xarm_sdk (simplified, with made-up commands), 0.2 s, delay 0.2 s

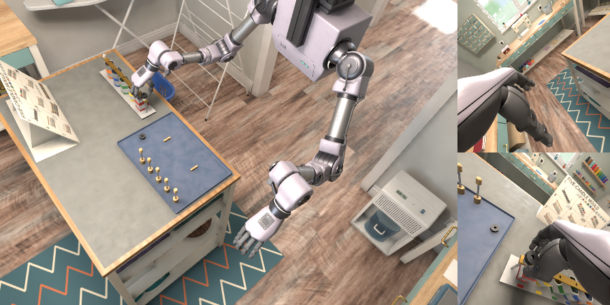R 535 -411 134, 0 -1 -100, 100 -4 0, 35, tips 15 22 125, 23 72 125, 5 72 125, -11 40 65, -27 38 59. L 592 425 292, 0 0 -100, -100 0 0, 96, tips 15 12 123, 26 -105 124, 5 -106 125, -16 -106 122, -40 -102 103. Base. Camera 958 645 1292, -40 -42 -82, -80 59 9
right.set_servo_cartesian([534.7, -410.9, 134.3, -179.8, 0.8, 87.5])
right.set_gripper_position(309)
right.move_thumb(15.2, 22.1, 124.5)
right.move_index(22.7, 72.1, 125.2)
right.move_middle(5.0, 71.9, 125.3)
right.move_ring(-11.3, 40.1, 65.3)
right.move_little(-27.1, 37.8, 59.0)
left.set_servo_cartesian([592.0, 424.9, 292.2, 180.0, -0.1, -90.0])
left.set_gripper_position(850)
left.move_thumb(15.0, 12.0, 123.1)
left.move_index(25.9, -105.4, 124.4)
left.move_middle(5.0, -106.2, 125.3)
left.move_ring(-16.1, -106.3, 121.7)
left.move_little(-39.7, -102.0, 103.2)
base.move(0.0, 0.0, 0.0)

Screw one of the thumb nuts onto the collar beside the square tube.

right.set_servo_cartesian([535.2, -411.7, 134.9, -179.9, 0.1, 136.8])
right.set_gripper_position(311)
right.move_thumb(15.2, 21.9, 124.5)
right.move_index(22.4, 71.6, 125.1)
right.move_middle(5.0, 71.8, 125.2)
right.move_ring(-11.5, 40.1, 65.5)
right.move_little(-27.2, 37.7, 58.9)
left.set_servo_cartesian([592.3, 425.1, 292.5, 180.0, 0.0, -90.0])
